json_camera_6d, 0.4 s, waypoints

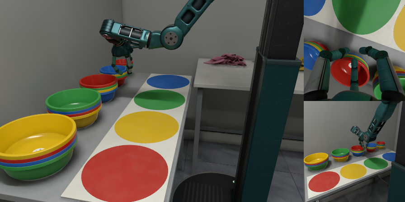R -128 -145 1182, 9 82 56, -42 54 -73, 29, tips 0 -23 152, 20 12 153, -19 11 152. Base. Camera 495, -1 -91 -40
{"arm": {"position": [-0.128, -0.145, 1.182], "rotation": [0.904, 0.172, -0.390, -0.418, 0.540, -0.731], "gripper": 0.029, "thumb": [0.000, -0.023, 0.152], "index": [0.020, 0.012, 0.153], "middle": [-0.019, 0.011, 0.152]}, "base": [0.000, 0.000, 0.000]}

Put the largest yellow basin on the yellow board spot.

{"arm": {"position": [-0.159, -0.090, 1.059], "rotation": [0.999, -0.029, 0.041, 0.050, 0.542, -0.839], "gripper": 0.029, "thumb": [0.000, -0.023, 0.152], "index": [0.020, 0.011, 0.153], "middle": [-0.020, 0.011, 0.152]}, "base": [0.000, 0.000, 0.000]}
